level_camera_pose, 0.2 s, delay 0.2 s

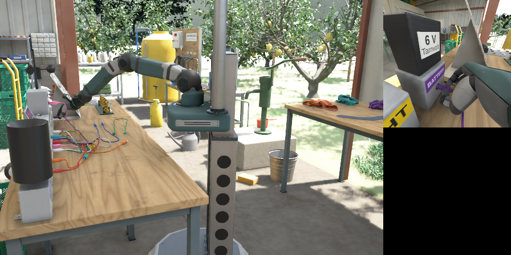R -764 449 1889, -61 76 -22, -43 -9 90, 0, tips 17 37 107, 18 58 110, 6 45 63. Base. Camera 482, 0 25 97, 100 -1 0
R309612722439576478457491590000t500500500i500500500m500500500 B500500500

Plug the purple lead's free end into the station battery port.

R307612721438576478456491589000t505529476i508470473
